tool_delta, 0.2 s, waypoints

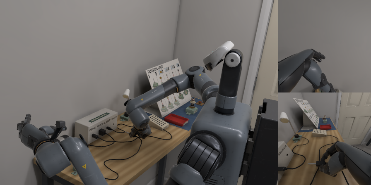R 51 804 1562, -44 80 40, 79 14 60, 2, tips 17 32 124, 25 59 125, 6 44 69, -13 41 61. L -253 508 1008, 16 14 98, 98 7 -17, 96, tips 17 13 122, 29 -106 123, 6 -107 125, -18 -107 121. Base. Camera 866, 3 35 94, 100 -9 0

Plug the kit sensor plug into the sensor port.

R534527522503500496498t501508498i499494498m500500499r500501498 L500500500 B500500500
